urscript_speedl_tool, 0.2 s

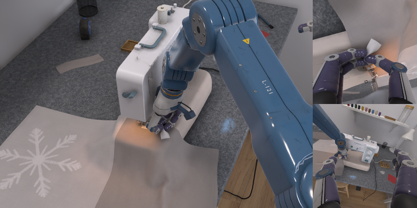R 326 548 905, -89 29 35, 27 -28 92, 126, tips 0 -75 146, 12 74 147, -12 74 147. L -26 902 858, -21 98 5, -69 -11 -72, 0, tips 0 8 130, 12 -3 131, -12 -2 131. Camera 1732, -3 69 73, 100 4 0

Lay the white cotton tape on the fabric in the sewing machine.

speedl(in_tool([0.000, 0.000, 0.000, 0.00, 0.00, 0.00]), a=5) # right
rq_move(0) # right
set_thumb([0.000, 0.000, 0.000]) # right
set_index([0.000, 0.000, 0.000]) # right
set_middle([0.000, 0.000, 0.000]) # right
speedl(in_tool([-0.011, 0.004, 0.001, 0.02, -0.07, -0.01]), a=5) # left
rq_move(255) # left
set_thumb([0.000, 0.000, 0.000]) # left
set_index([0.000, 0.000, 0.000]) # left
set_middle([0.000, 0.000, 0.000]) # left
